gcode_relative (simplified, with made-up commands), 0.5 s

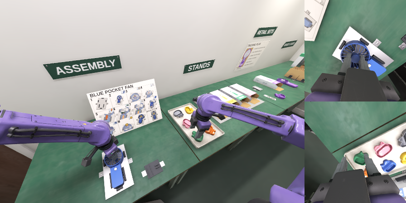R 420 -301 102, 0 0 -100, 100 -3 0, 53. L 381 151 54, 0 0 -100, -75 -66 0, 27. Base. Camera 134 -13 597, 76 -12 -64, -15 -99 0

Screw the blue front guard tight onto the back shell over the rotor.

T2 G91 G1 X-1.0 Y0.1 Z-1.4 A0.2 B0.1 C-58.2 S18.9
